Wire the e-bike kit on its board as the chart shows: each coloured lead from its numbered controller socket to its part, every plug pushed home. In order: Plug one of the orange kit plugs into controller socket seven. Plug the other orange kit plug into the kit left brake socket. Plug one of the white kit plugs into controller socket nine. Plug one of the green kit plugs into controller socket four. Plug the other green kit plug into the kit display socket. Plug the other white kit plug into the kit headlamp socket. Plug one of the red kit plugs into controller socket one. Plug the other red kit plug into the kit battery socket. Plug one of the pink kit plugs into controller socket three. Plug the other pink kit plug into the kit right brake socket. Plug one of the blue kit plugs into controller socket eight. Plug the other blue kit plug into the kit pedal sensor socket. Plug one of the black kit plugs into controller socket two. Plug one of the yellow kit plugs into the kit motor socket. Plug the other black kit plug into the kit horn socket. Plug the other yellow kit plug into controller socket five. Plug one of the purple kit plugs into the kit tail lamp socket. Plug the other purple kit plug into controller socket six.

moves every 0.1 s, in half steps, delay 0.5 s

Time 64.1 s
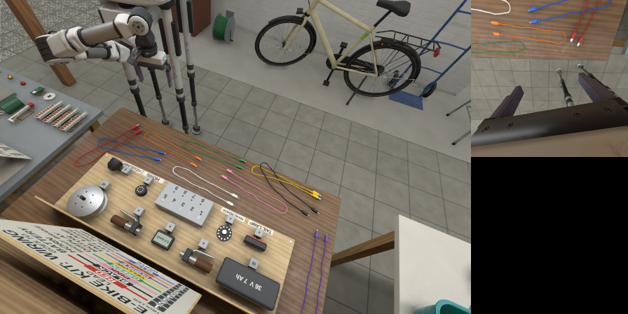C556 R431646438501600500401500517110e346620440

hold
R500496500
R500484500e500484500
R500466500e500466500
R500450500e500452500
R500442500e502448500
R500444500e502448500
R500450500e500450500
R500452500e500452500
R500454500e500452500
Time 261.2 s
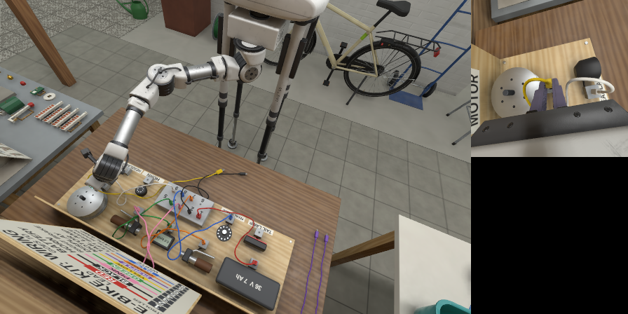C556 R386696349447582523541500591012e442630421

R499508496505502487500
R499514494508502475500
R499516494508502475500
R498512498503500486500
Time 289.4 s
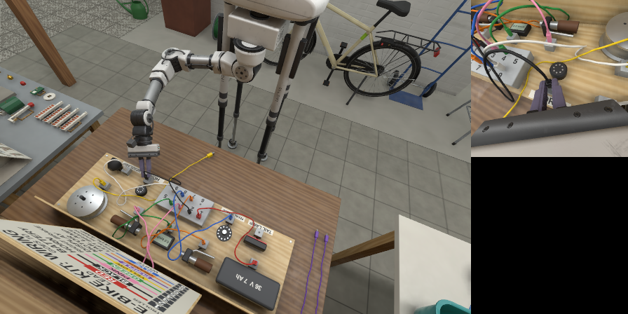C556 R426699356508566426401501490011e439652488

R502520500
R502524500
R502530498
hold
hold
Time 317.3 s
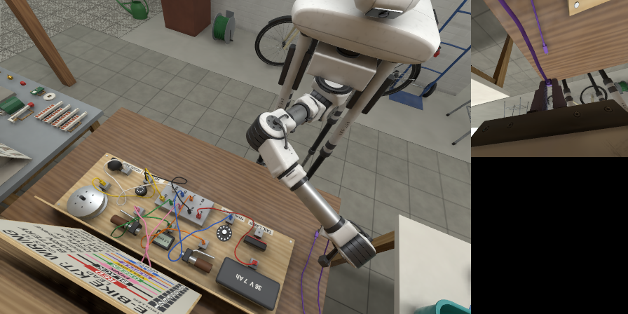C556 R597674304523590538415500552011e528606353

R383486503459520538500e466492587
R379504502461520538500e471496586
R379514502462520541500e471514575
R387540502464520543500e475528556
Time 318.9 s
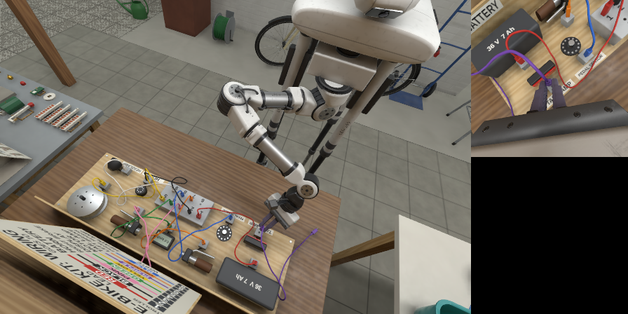C556 R541694305454582466442500581011e507620387

R500514500498500500500
R500516500
R500512500
R500512500
R500514500
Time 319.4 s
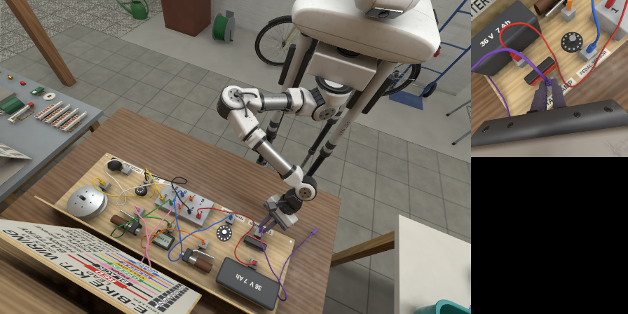C556 R541695305454582466442500581011e507621387

R500514500
R500516500
hold
hold
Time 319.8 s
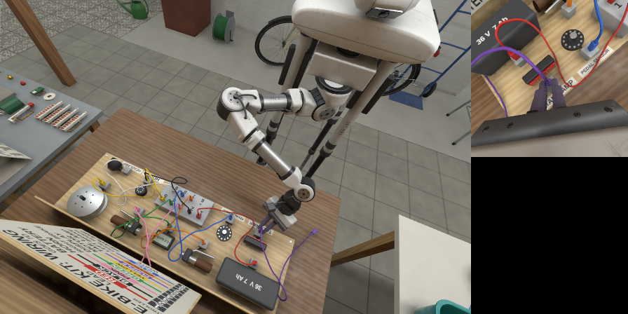C556 R541698305454582466442501581011e507623386

hold
R502514500
R502518500
R502524500
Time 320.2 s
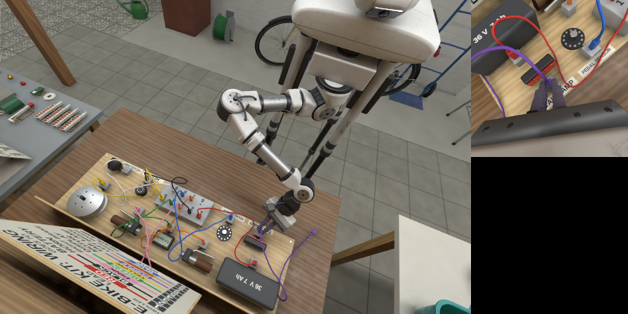C556 R541700305453581465442501581011e507624386

R500528500
R502522500
hold
hold
R502512500
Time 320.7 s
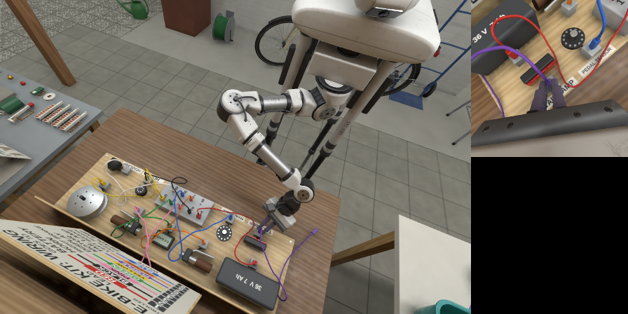C556 R541701305453581465442501581011e507625385

R502504500503500495510
R502502500503500495508
hold
hold
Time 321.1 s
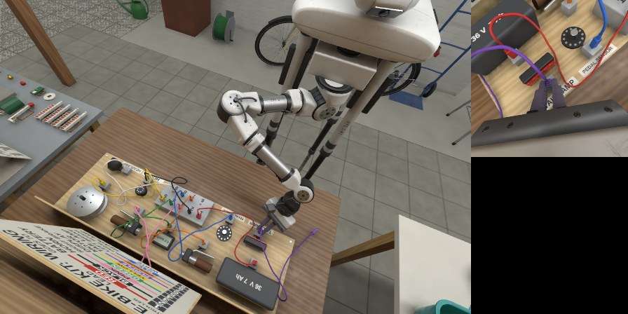C556 R541701305452580465442501581011e507625385

hold
hold
R502496502500500500500
R510478508499500504500
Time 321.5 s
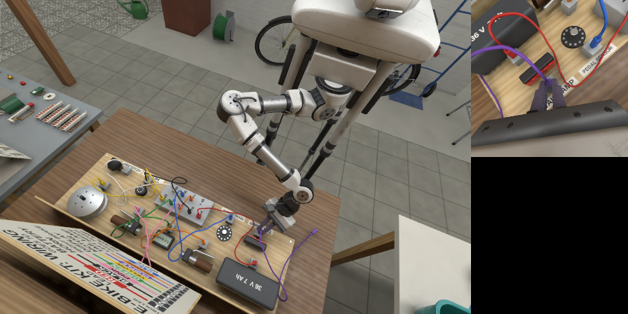C556 R541701305453582466442501581011e507624386

R521452515499500506500
R531418519e506458501
R531396519502500498500e505450513
R524394513514502483500e502454527
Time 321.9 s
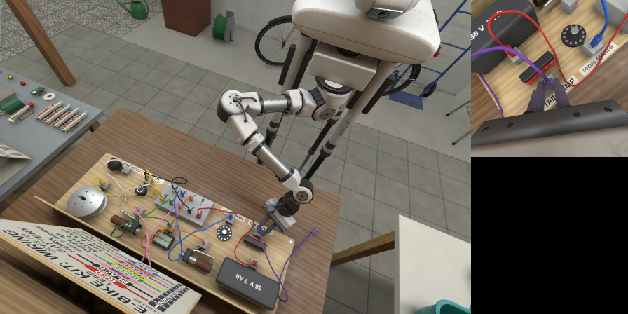C556 R542701305454582466442501581019e507624386

R520408504526502465500e500470529
R526428495533500454500e499492512
R537444490536500451508
R550460487536500451500
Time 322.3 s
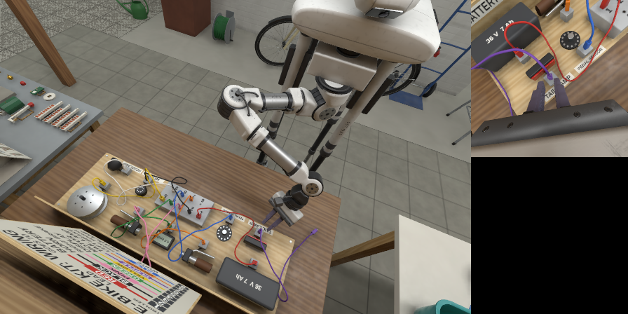C556 R547687309452581466442500581019e508617387

R557472482536500451500
R559482482533500452500
R561488483533500452500
R561492483535500452500
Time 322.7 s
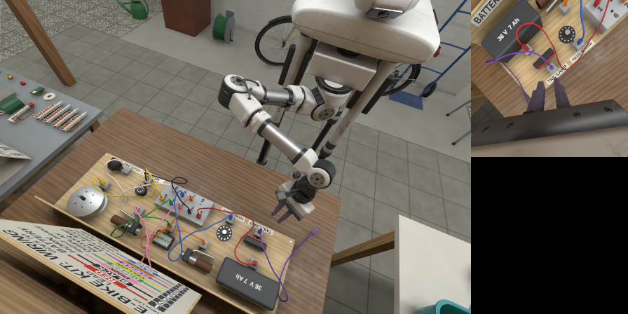C556 R552671309477596484442500581019e508613389

R559498482535500452500
R557506482535502452500
R555514484533502452500
R552524485533500452500
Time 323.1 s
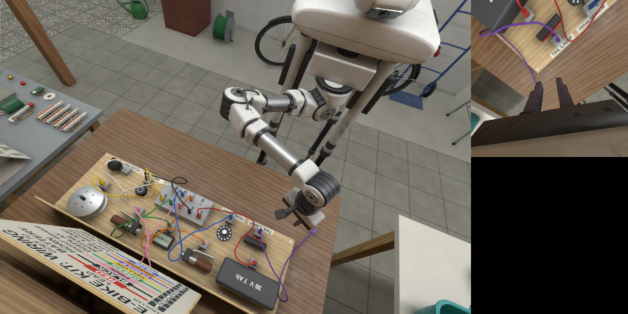C556 R564666306510599507442500581027e510619378

R546536486533500452500
R538558488532500458500
R529580490526500465500
R520598494515500479500
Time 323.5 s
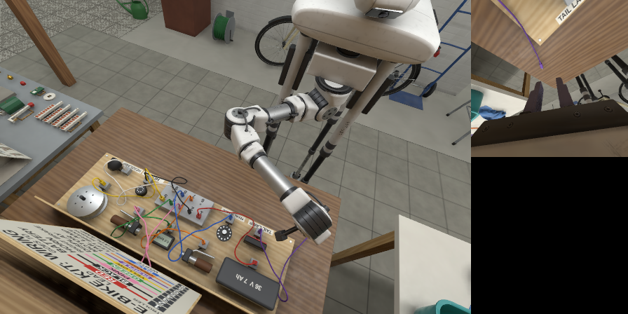C556 R575667302542586530442500581027e514630366

R509602498506500491500
R504588501
R500566500
R500536500
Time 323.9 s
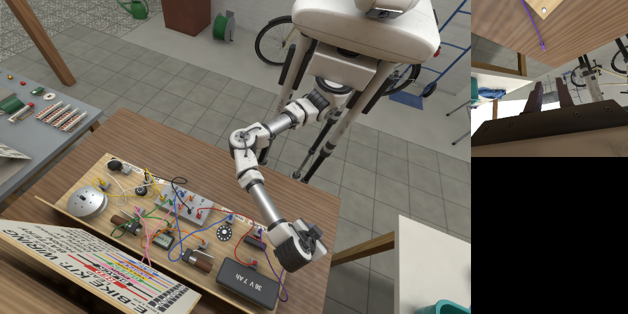C556 R583678299564561546441500581027e519647359

hold
hold
hold
hold
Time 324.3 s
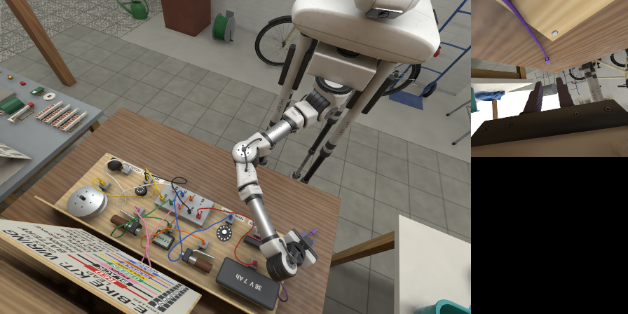C556 R584695299567557548441500581027e522658359

R514504511
R532510523e493504513
R551520538
R560528544
R554544541
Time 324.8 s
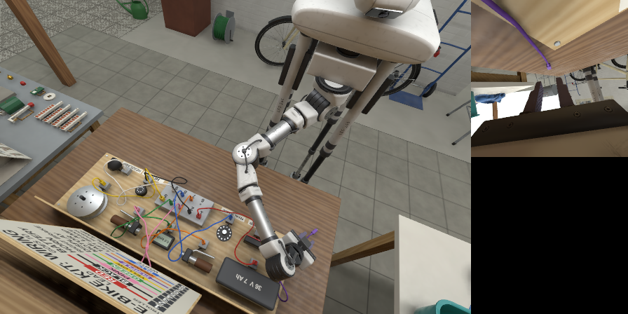C556 R584697299566557548441500581027e522659359

R539552529
R519548515
R507534506
R500522500
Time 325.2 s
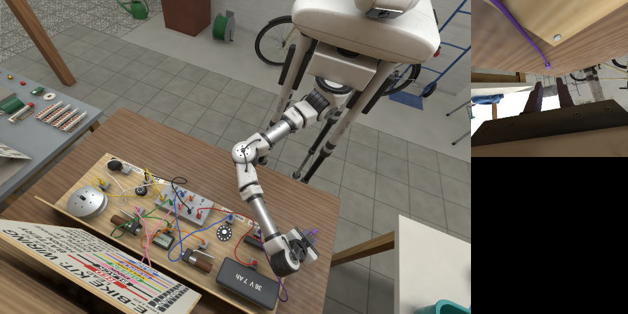C556 R592699305566558548441500581027e521661362

R500516500
hold
R500504500
hold
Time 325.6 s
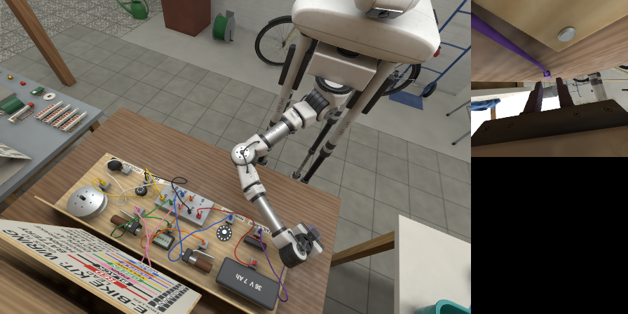C556 R598709309566557548442500581027e522667364

R500504500500500500473
hold
hold
hold
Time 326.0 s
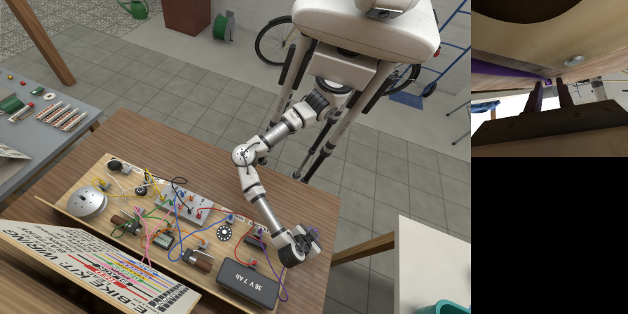C556 R598711309566557548441500581027e523667364

hold
hold
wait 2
R498476500
R491444502498500502500
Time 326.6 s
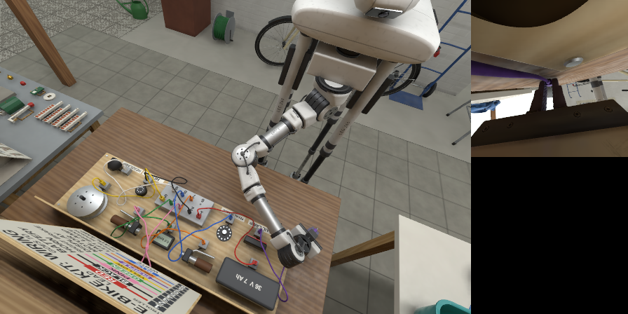C556 R598711310566557548441500581011e523667364

R472406504491498512500
R457388509483496521500
R444378510477494528500
R440380511477492532500
R438382511476492534500
R436384512474492533500
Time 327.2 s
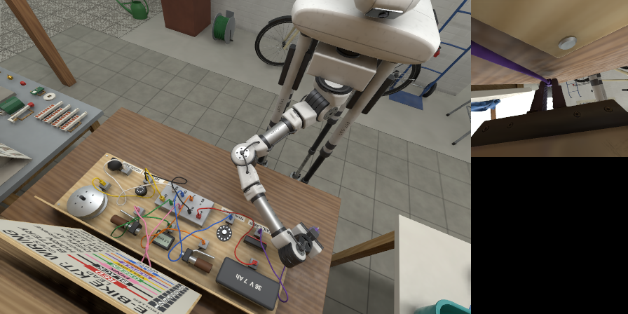C556 R597704310566559548441500581011e520662365

R423392516472492533500e480382545
R406402518472492533500e484368564
R387426520472492533500e486368591
R374452523472492535500e489398604
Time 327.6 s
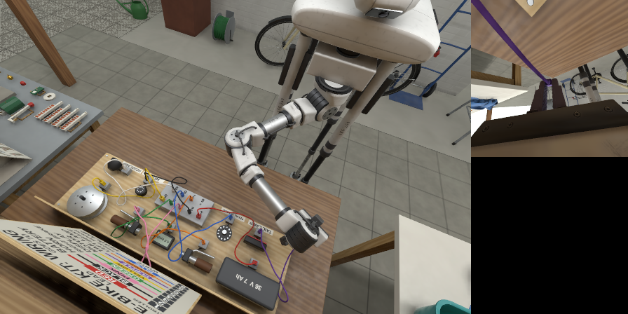C556 R586680312550577539438500578011e513641369

R363478525470492534500e488444610
R359494526470492532500
R357502526470492532500
R357504524468492532500
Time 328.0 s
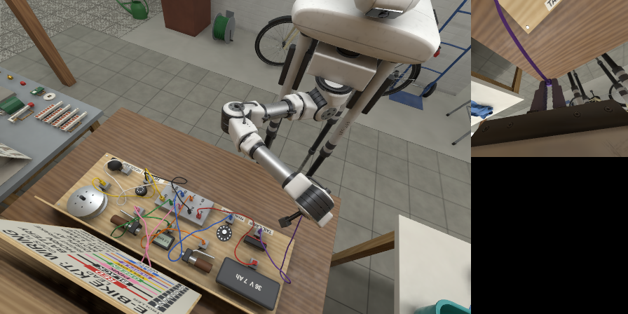C556 R569659315528593524434501575011e509617382

R357504524468492532500
R359504524468492532500
R359506524466492531500
R362510523466492531500
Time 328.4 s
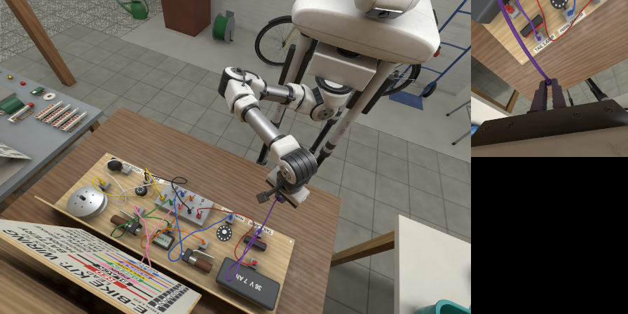C556 R542655320506600505430500571011e507610404

R366526521467494530500
R381550519467494528500
R411586513475494521500
R445612508482496515500
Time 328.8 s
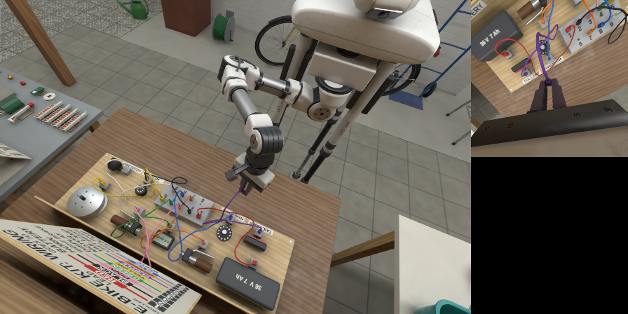C556 R514656325484597483426500567011e507616426

R475624503490498508500
R494618499e510576510
R502596498
R502570498
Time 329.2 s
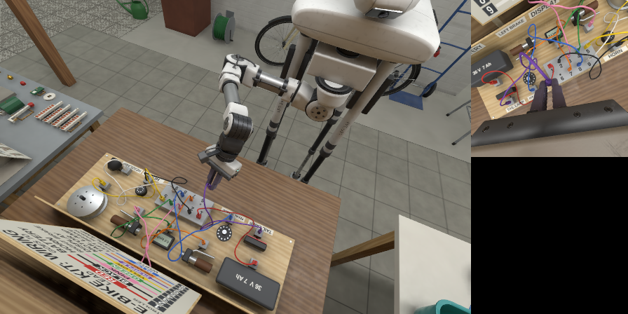C556 R488663329467586461423500564011e511630443

R502538500
hold
R502502500
hold
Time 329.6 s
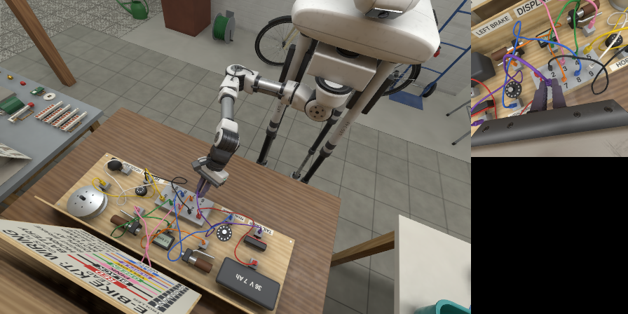C556 R483686330463582455422500563011e513645447

hold
R500508498498500500500
R503514497
R502516498
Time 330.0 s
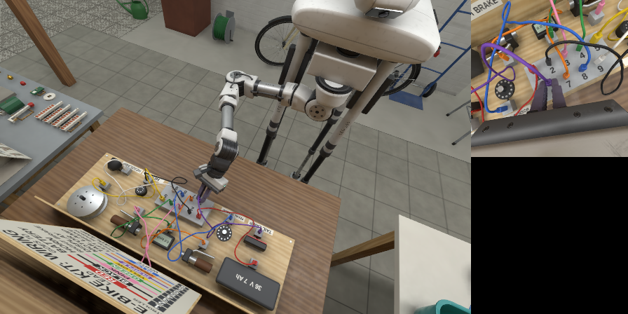C556 R483693330463582456423500563011e513647447

R500514498498500500500
R500514500
R500514500
R500514502
R500516500
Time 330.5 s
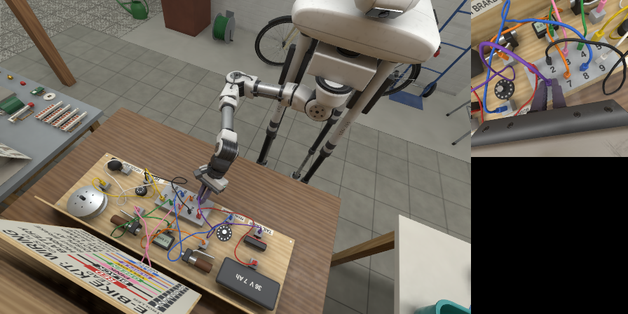C556 R483694330464581455423500563011e514649447

R500514498
hold
hold
R500514498
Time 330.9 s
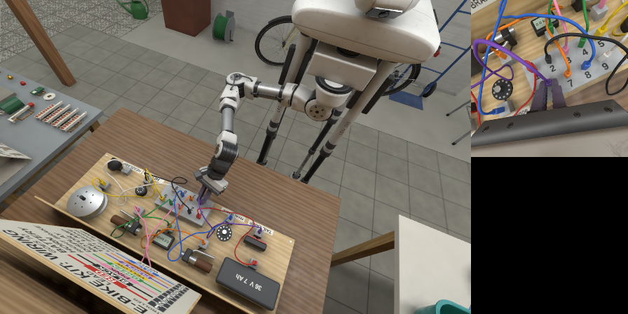C556 R483697330463581454423501563011e514650447

R500518500
R500524500
R500528498
R500526498
hold
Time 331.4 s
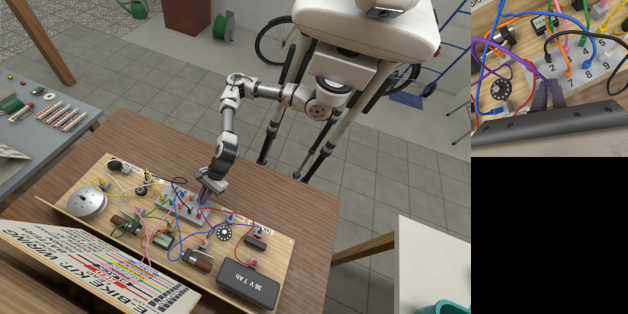C556 R483697330463581454423501563011e514651447

hold
R502512500
R502502500503500495510
R502500500503500497508e497498493
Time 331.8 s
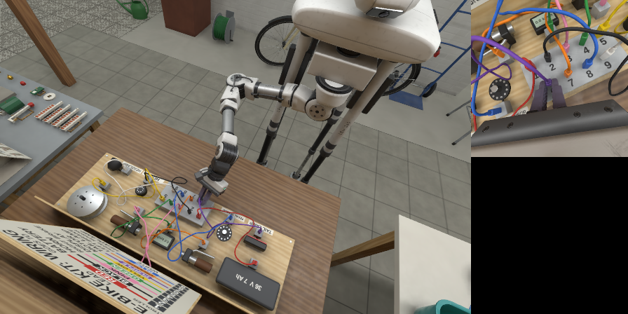C556 R483699330463580453423501563011e515651448

Re499504496
hold
hold
hold
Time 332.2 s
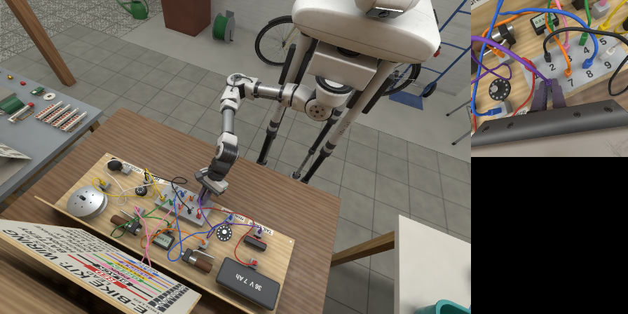C556 R483699330463581454423501563011e515651448

R502496502
R508480510500500502500
R514456520499500504500
R519424525499500504500
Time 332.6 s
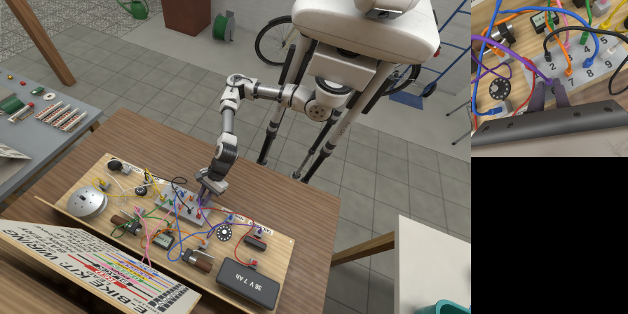C556 R484699330464581454423501563019e515652447

R521398525497504503500e507452526
R515382516490516508500e503454515
R508382510482530516500e500466508
R503408523481536520500e505482513
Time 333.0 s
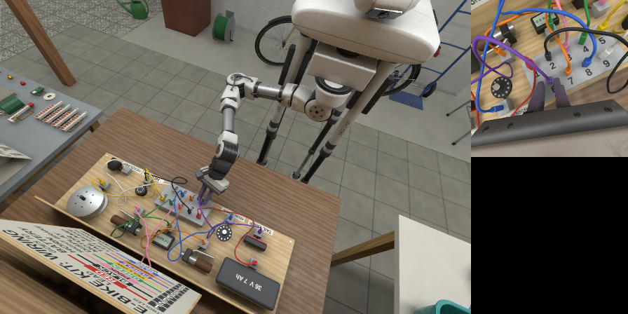C556 R485695332463581454423500563019e515649449

R499444543481534520521
R497488549486526515500
R498520536493514511500
R500524518
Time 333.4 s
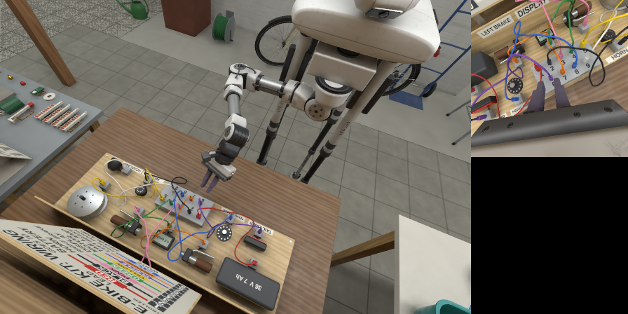C556 R488673336453575453429500571019e516640453

R499512506500502500500
hold
hold
hold
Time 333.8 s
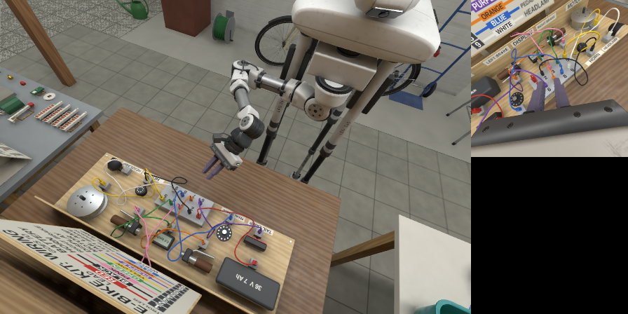C556 R488667344437565457444500583033e520643459

hold
hold
R503474505500500500540
R506444510500500500540
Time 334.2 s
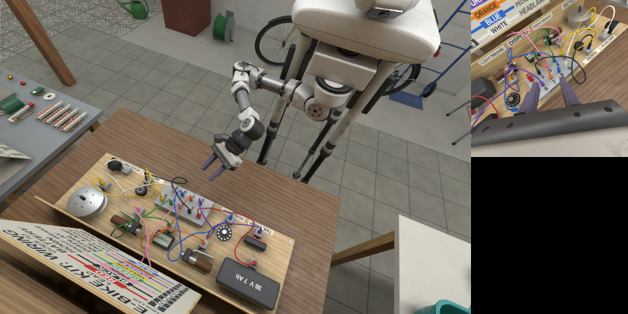C556 R488669344437565457444500583040e520643460

R507412516500500500540
R508402518500500500540e503448507
R507412516500500500539
R505434513
R501464506
R500486502
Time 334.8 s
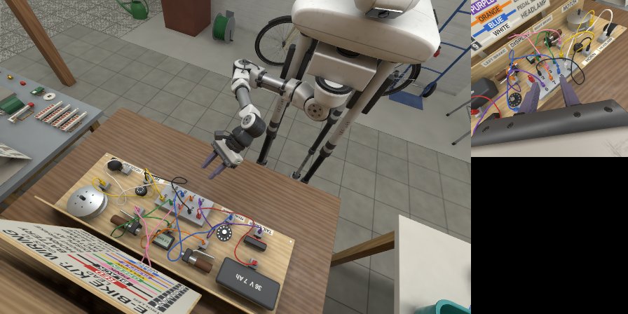C556 R489662346437565457444500583054e521637461

hold
hold
hold
hold
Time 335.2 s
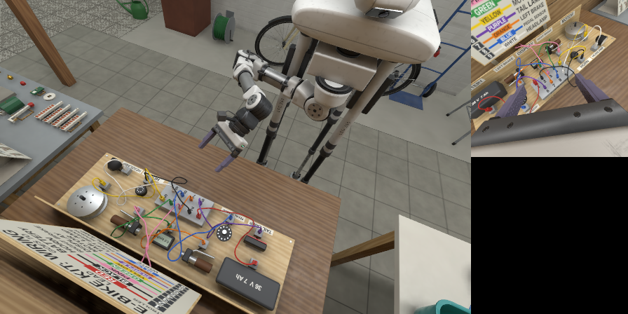C556 R490646349437565457444500583100e521630462

hold
hold
hold
hold
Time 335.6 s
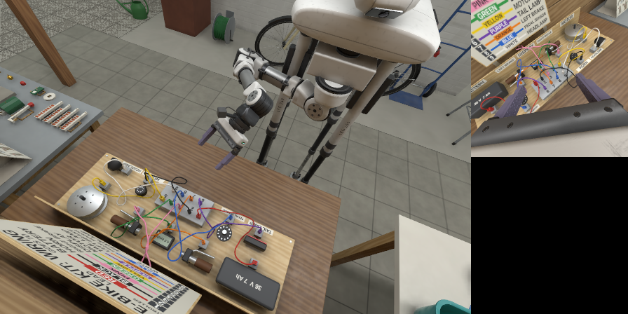C556 R490645349437565457444500583100e521630462

hold
hold
hold
hold
